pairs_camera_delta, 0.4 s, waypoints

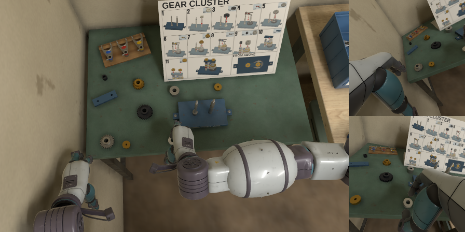R -14 98 974, -31 24 92, 22 -92 32, 23, tips 24 28 133, 25 89 135, 8 55 93. L -246 194 853, 1 33 95, 26 91 -32, 119, tips 21 13 152, 30 -130 154, 6 -130 154. Camera 1849, -1 -33 -95

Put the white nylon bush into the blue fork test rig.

R: position x=+7 y=-12 z=+44 rotation rx=+0.1 ry=-0.6 rz=+0.2 grip=-1 thumb thumb_x=+0 thumb_y=+0 thumb_z=+0 index index_x=-1 index_y=-1 index_z=+0 middle middle_x=+0 middle_y=-1 middle_z=+0 | L: position x=+0 y=+0 z=+0
